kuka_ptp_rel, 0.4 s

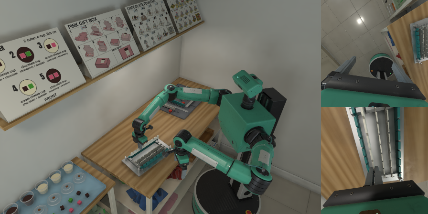R joints 96 19 -105 65 -79 80 14, 733 -126 105, -1 0 -100, -50 86 0, 3. L joints 117 48 -100 96 -71 98 -132, 587 275 319, 0 0 -100, 0 -100 0, 110. Torso joints 564. Base. Camera 917 1061 1329, -21 -78 -59, -97 25 2

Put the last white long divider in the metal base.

R: PTP_REL {A1 -0.64, A2 -0.14, A3 -0.20, A4 -0.19, A5 -0.30, A6 -0.56, A7 0.49}
R: GRIP(0.0)
